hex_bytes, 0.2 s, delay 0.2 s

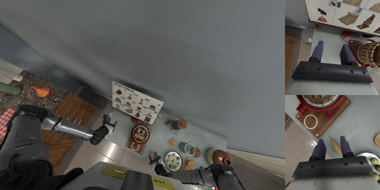R 86 891 -180, -28 80 53, 88 0 47, 44. L -238 782 75, 25 77 59, 92 0 -40, 50. Base. Head 11 69. Camera 1023, 0 93 36, 100 0 0

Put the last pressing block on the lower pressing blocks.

6A481E7FC8E67F36D989380080080080080080077B800800800800800
